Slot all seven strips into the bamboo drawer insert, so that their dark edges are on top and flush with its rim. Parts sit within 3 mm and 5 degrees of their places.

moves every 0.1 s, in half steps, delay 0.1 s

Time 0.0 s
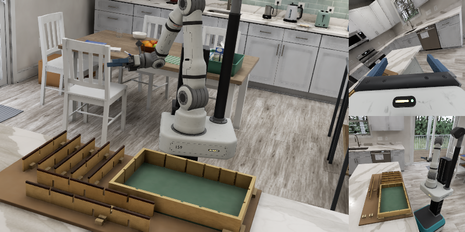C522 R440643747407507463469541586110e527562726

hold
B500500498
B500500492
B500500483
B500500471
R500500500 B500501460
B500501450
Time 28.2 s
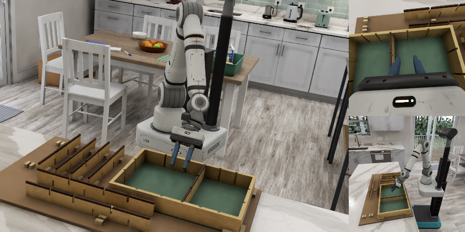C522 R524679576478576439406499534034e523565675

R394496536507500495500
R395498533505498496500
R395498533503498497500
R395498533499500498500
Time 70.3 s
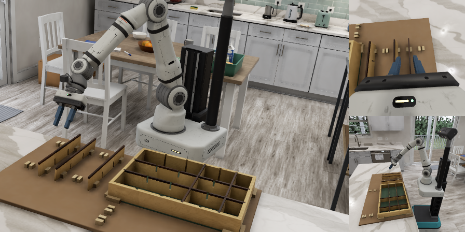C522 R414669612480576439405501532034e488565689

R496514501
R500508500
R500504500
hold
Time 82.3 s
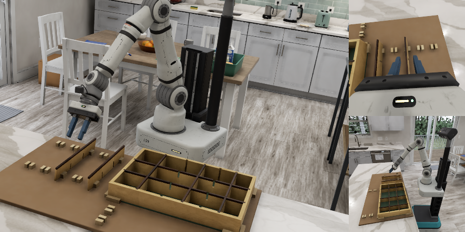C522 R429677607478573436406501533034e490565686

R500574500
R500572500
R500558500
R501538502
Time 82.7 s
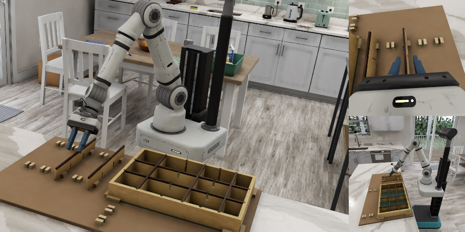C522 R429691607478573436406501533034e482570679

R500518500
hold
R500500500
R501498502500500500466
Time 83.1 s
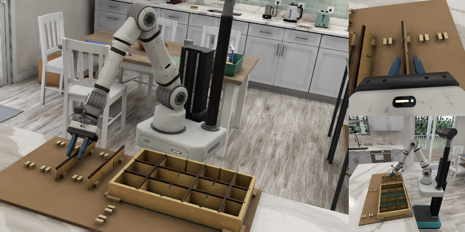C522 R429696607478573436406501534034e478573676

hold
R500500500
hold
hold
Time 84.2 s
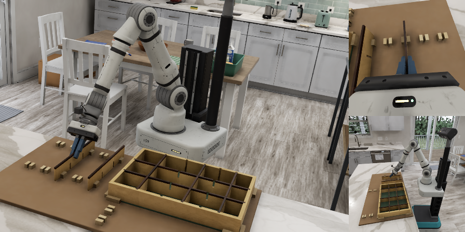C522 R429696607478573436406501534005e478573676

R501448502
R503428501
R514418497
R530422489
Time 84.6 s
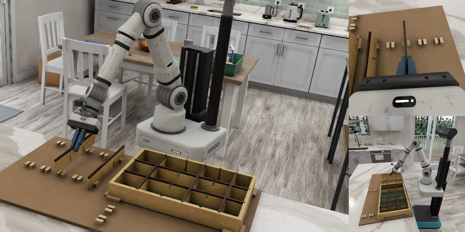C522 R429687607478573436406501533005e484568681

R560444478502500499500
R585470471505498496500
R600486466505498496500
R602492465505500496500
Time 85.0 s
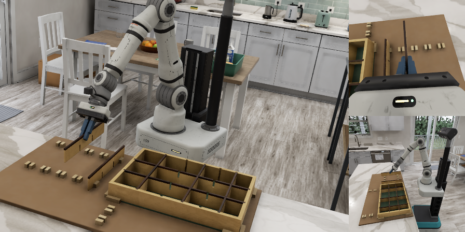C522 R437675604478574437406501534005e497563687

R602496465505500496500
R600496466504500499500
R600498466
R602498465502500499500
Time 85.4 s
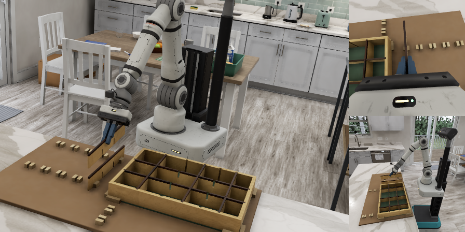C522 R461674595479577440406501533005e505562689

R602498465
R600500466501500502500
R600500464499500503500
R602500463494498502500
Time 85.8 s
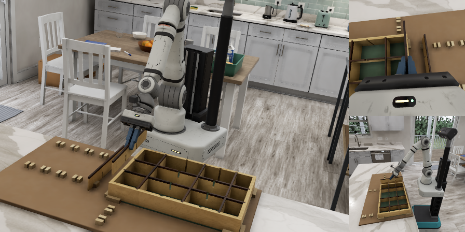C522 R480673589479578441406500534005e511562688

R602500463494498500500
R600500466494500500500
R597502467494500500500
R590502467494498500500
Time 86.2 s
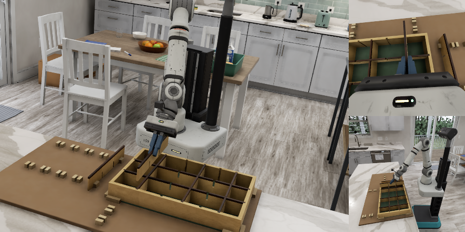C522 R504674581477575438406500534005e516563683

R573506474
R555508480
R532514488
R513516495
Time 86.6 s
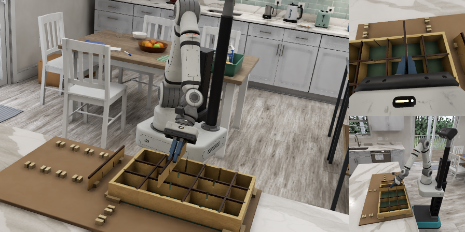C522 R520675575478574436406500533005e521564677

R504514499
R501510502
R501508502
R500506500
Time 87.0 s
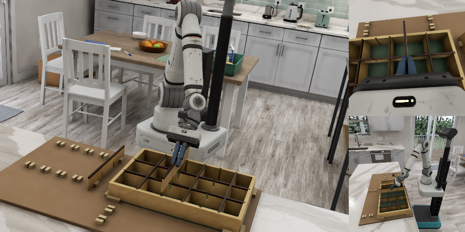C522 R521678575478574436406500533005e523565675

hold
hold
hold
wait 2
R500504500498500501500
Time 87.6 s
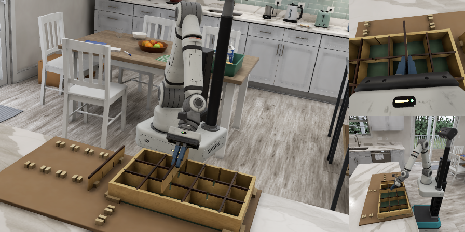C522 R521679575478574436406500533005e523566674

R500506500
R501510502
R499512503
R498516501
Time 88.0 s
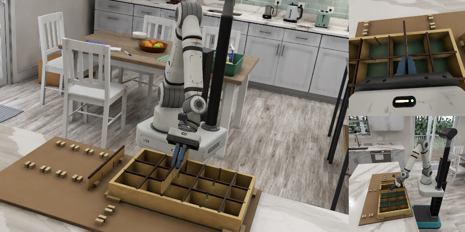C522 R521680575478573435406500533005e523566673

R500518500
R500522500
R500524500
R500528500
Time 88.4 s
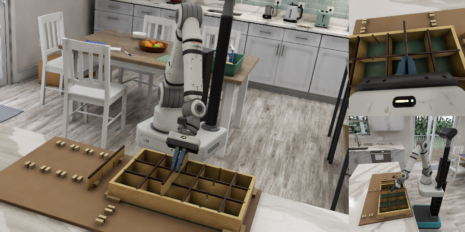C522 R521684575478573436406500533005e523567670

R500530500
R501532502
R500530500
R500524500
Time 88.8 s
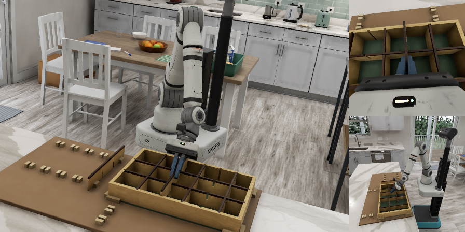C522 R521690575478573436406500533005e524570665

R500518500
R501512502
R500508500
hold
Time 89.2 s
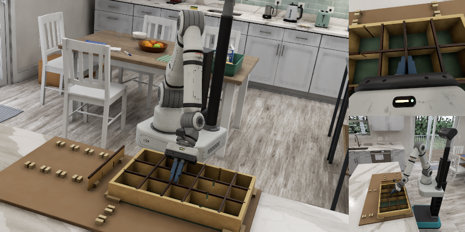C522 R521694575478573436406500533005e525572661

hold
hold
R500500500500500500515
hold
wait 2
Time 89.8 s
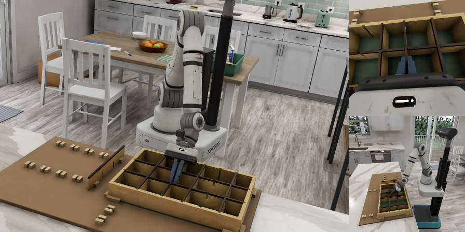C522 R521695575478573436406500533009e525572661

hold
hold
hold
hold
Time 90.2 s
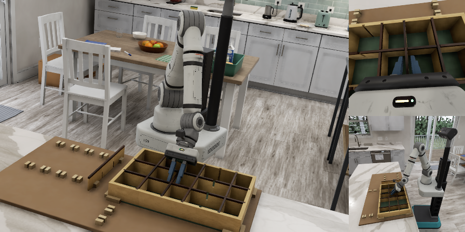C522 R521695575478573436406500533020e525572660

R500488500
R500472500500500500514
R499446503
R493428505
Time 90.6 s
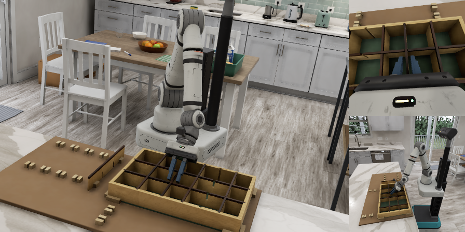C522 R521693575478573436406500533020e525571663

R470420511
R442426521502502499500
R417446530506502500500
R406466534510500498500
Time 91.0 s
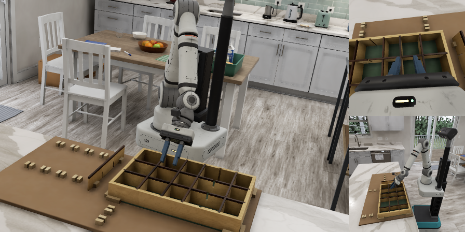C522 R513676578478574436406501534034e520564677

R400482536508498497500
R396490537506498498500
R397494539504500499500
R398496535499500498500
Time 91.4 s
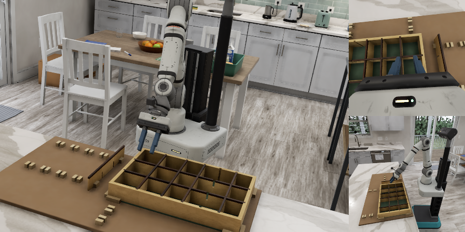C522 R495672584480577440406501533034e514562687

R398498535497498499500
R398500535494500502500
R407500531493502505500
R421502524494502506500
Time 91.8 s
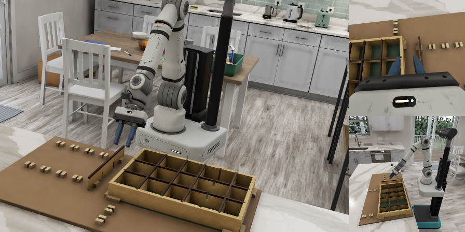C522 R473672592481576438405503532034e509561690

R442504517496502506500
R460508512497502503500
R479510507
R492510503
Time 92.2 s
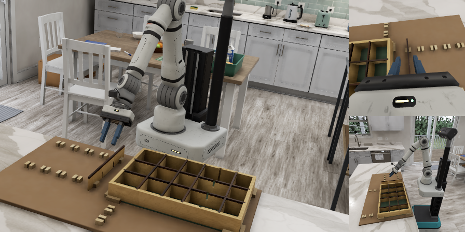C522 R460673596478573436406501534034e505562689

R500508500
R500508500
hold
hold
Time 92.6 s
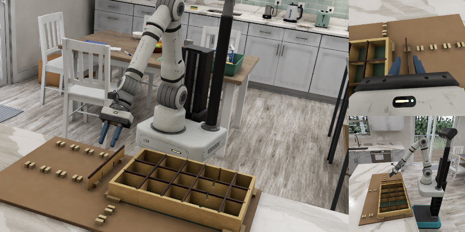C522 R459675596478573436406501534034e504562688

hold
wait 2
R502506499
R502516499
R500538500
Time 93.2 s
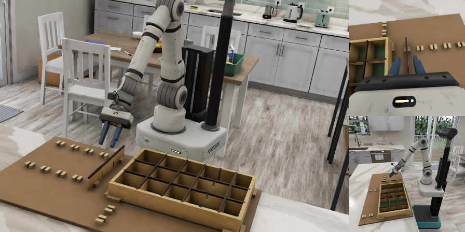C522 R460676596478573436406501534034e504562687

R500558500
R500576500
R500580500
R498564501
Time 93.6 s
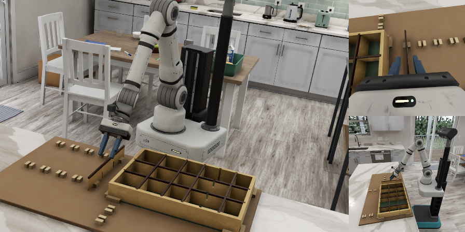C522 R460689596478573436406501534034e499565679

R499540503
R501518502
hold
hold
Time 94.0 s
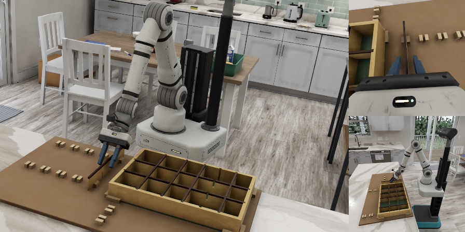C522 R459696596478573436406501534034e494569670

R500500500500500500466
hold
hold
hold
hold
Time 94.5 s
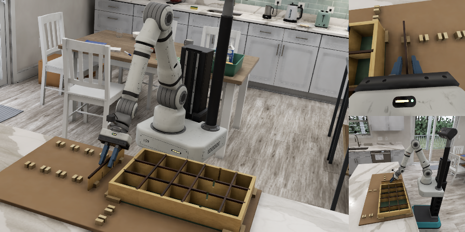C522 R459696596478573436406501534020e494570670

hold
hold
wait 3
R500486500
R500468500
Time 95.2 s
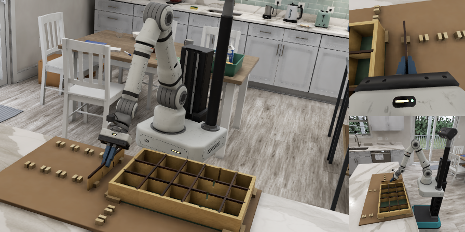C522 R459696596478573436406501534005e494570670

R501440502
R504418501
R525414493502498499500
R551428484503498497500
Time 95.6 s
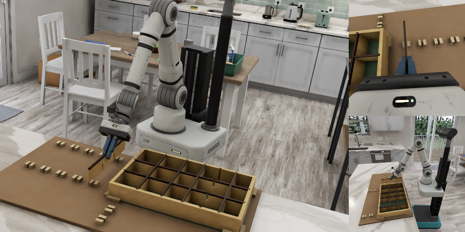C522 R460685596478573436406501534005e499565680

R580454473506496494500
R598476465508496493500
R607490461508496493500
R610496463509498495500
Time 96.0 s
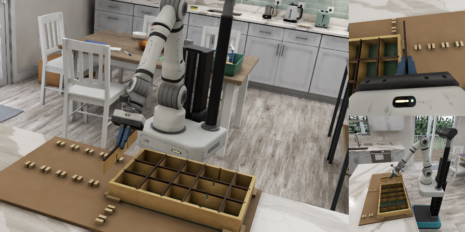C522 R474674591481576438405502532005e508562688

R611498464508498497500
R611500464504500501500
R607500461
R607502461499502503500
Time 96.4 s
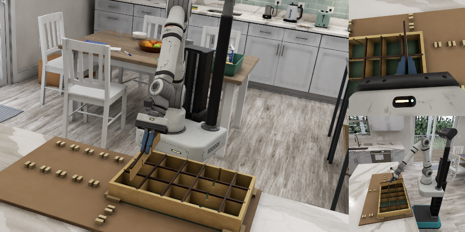C522 R497673583483580442405502531005e514562685

R605500462499502503500
R608498463497502503500
R608498463495502504500
R608500463491502503500
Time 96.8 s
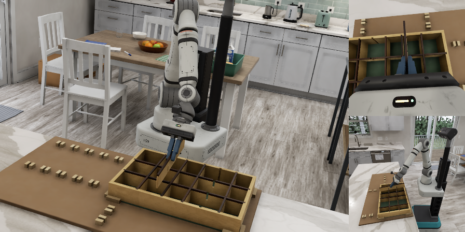C522 R520673575480579442405500533005e521564678

R605502462490500502500
R602502465492500501500
R587504471494500500500
R568506476494500500500
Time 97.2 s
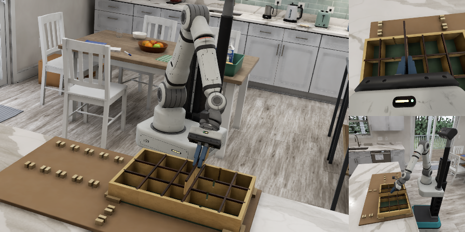C522 R542674568478575438406500534005e530568670

R541512485
R521518493
R508516497
R502512499
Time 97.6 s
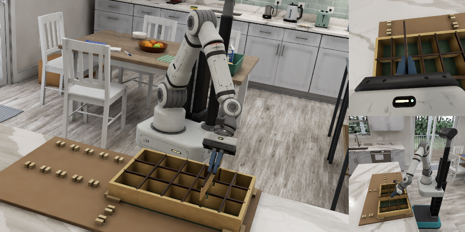C522 R552677564477573436406500534005e536571666

R500508500
R499506503
R500504500
hold
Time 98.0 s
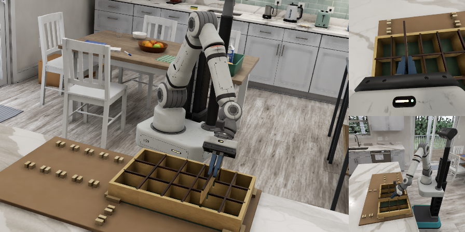C522 R552679564477573436406500534005e536572664

R500500500
hold
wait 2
R500502500
R500506500
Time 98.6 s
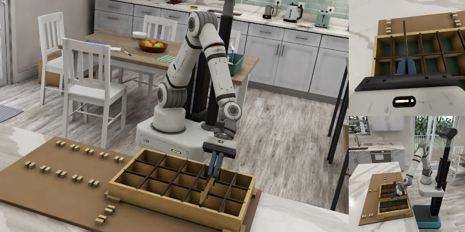C522 R552679564477573436406500534005e537572664

R500510500
R501512502
R499514503
R500518500
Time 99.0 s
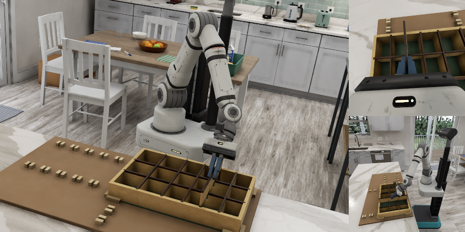C522 R552681564477573436406500534005e537572663

R500522500
R500524500
R500526500
R500530500
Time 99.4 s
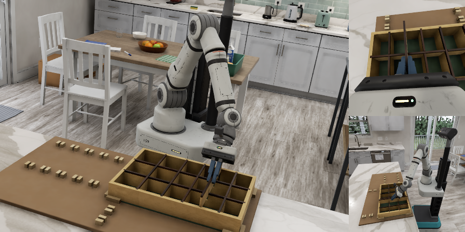C522 R552685564477573436406500534005e538574661

R500532500
R500530500
R500526500
R500518500
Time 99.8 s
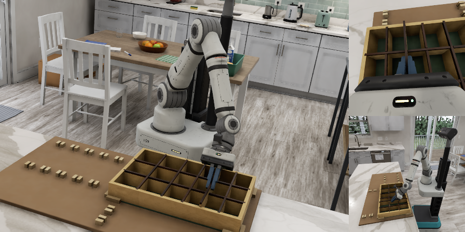C522 R552692564477573436406500534005e540577657

R499512503
R499508503
hold
hold
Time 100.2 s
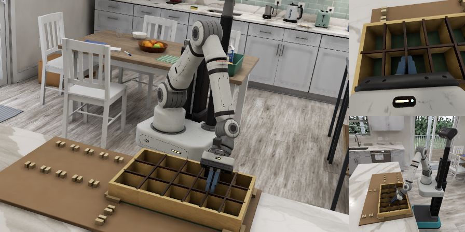C522 R552695564477573436406500534005e541578655

hold
R500500500500500500515
hold
hold
hold
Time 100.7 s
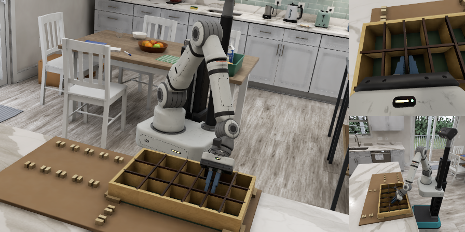C522 R552695564477573436406500534016e541578655

hold
hold
R500490500
R500478500500500500540
R500458500
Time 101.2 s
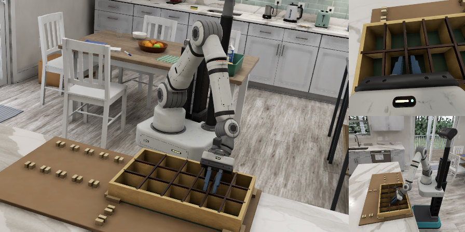C522 R552694564477573436406500533020e541578655

R500442500497500499500
R503424490492500496500
R507416483488500496500
R510418480487500494500
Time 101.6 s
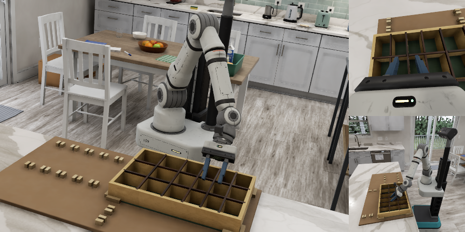C522 R553681563479571433406503533049e538573662

R510430481487500494500
R506450487490500495500
R504470492493500498500
R502486495
